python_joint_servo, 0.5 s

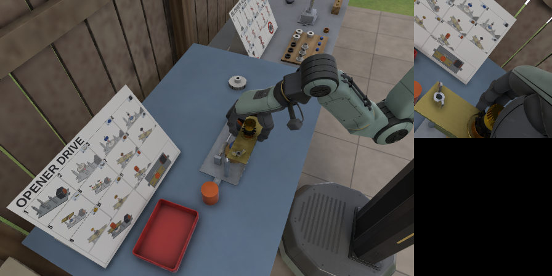R joints -36 5 131 -22 -103 25, 481 219 186, 1 0 -100, 100 -1 1, 50, tips 19 21 148, 31 90 150, 8 91 149, -14 51 67. Torso joints 732. Camera 366 686 778, 29 -54 -79, -91 -42 -4
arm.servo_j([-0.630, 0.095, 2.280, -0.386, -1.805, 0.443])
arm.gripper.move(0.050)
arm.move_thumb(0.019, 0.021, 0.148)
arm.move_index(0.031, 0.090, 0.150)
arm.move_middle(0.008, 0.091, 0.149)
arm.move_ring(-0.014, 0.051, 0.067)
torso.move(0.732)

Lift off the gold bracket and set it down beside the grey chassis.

arm.servo_j([-0.851, 0.023, 2.326, -0.499, -1.852, 0.600])
arm.gripper.move(0.036)
arm.move_thumb(0.021, 0.048, 0.142)
arm.move_index(0.030, 0.077, 0.148)
arm.move_middle(0.008, 0.079, 0.146)
arm.move_ring(-0.014, 0.052, 0.067)
